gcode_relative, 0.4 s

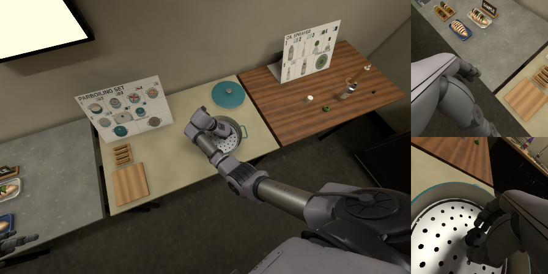R 474 -325 115, 0 0 -100, -55 -83 0, 38, tips 15 20 124, 23 73 125, 5 72 126, -12 42 57, -28 40 52. L 426 385 446, 3 -51 -86, -47 -77 44, 96, tips 15 12 123, 26 -105 124, 5 -106 125, -16 -106 122, -40 -102 103. Base. Head -35 66. Camera 209 -34 933, 33 -23 -91, -57 -82 0

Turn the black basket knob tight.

T1 G91 G1 X0.0 Y0.0 Z0.3 A-0.2 B0.5 C45.8 S38.5
T1 M100 (ring) 0.3 -1.1 5.6
T1 M100 (little) 0.7 -0.8 4.1
